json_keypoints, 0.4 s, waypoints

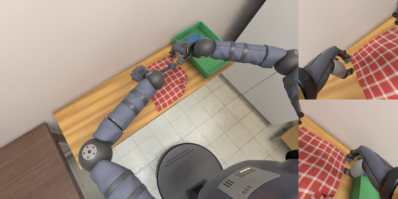R 657 -157 71, 4 1 -100, 99 12 4, 24, tips 15 27 124, 24 66 125, 6 67 126, -10 40 66, -21 39 59. L 632 53 70, 4 0 -100, -99 -11 -4, 24, tips 15 -27 124, 24 -66 125, 6 -67 125, -10 -40 66, -21 -39 60. Base. Camera 303 191 751, 31 -16 -94, -48 -88 -1
{"right": {"points": [651.9, -157.2, 190.9, 635.0, -159.1, 70.1, 678.6, -154.0, 71.9], "thumb": [14.7, 27.4, 124.3], "index": [23.7, 66.1, 125.3], "middle": [6.1, 66.6, 125.6], "ring": [-9.6, 39.8, 65.8], "little": [-21.1, 39.1, 59.3]}, "left": {"points": [627.6, 52.9, 190.0, 610.3, 50.6, 69.2, 654.3, 55.6, 71.0], "thumb": [15.3, -27.1, 124.3], "index": [23.7, -66.1, 125.4], "middle": [6.3, -66.6, 125.0], "ring": [-9.8, -40.1, 66.0], "little": [-21.3, -39.2, 59.7]}, "base": [0.0, 0.0, 0.000]}

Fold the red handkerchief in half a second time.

{"right": {"points": [621.1, -160.3, 197.5, 605.5, -161.8, 76.5, 649.1, -156.7, 78.8], "thumb": [14.5, 26.9, 124.7], "index": [24.4, 66.5, 125.3], "middle": [6.1, 66.7, 125.7], "ring": [-9.6, 39.7, 65.8], "little": [-21.1, 39.3, 59.1]}, "left": {"points": [597.1, 49.6, 197.7, 580.7, 47.6, 76.7, 625.0, 52.6, 78.9], "thumb": [15.5, -27.1, 124.3], "index": [23.7, -66.0, 125.4], "middle": [6.2, -66.2, 125.2], "ring": [-9.9, -40.1, 66.0], "little": [-21.1, -39.2, 59.7]}}
